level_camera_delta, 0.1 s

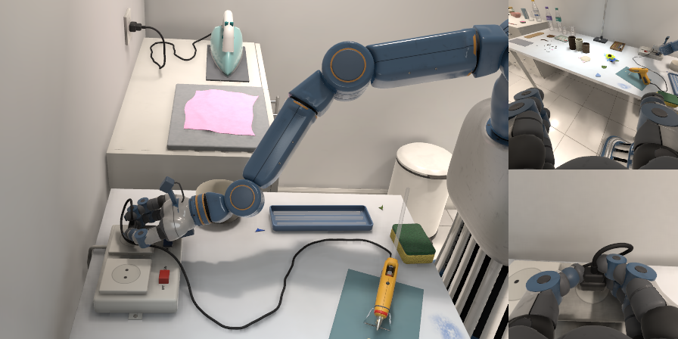R -181 678 826, -95 32 -6, -6 0 100, 17, tips 0 -21 115, 17 12 114, -14 26 118. L 770 472 621, -83 38 -41, -49 -12 86, 115, tips 0 72 116, 15 -71 117, -15 -71 117. Camera 753, 4 54 84, 100 -7 0

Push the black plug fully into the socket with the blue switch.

R501527502500499497486t500525481i498487491m498472485 L495500499500500499500
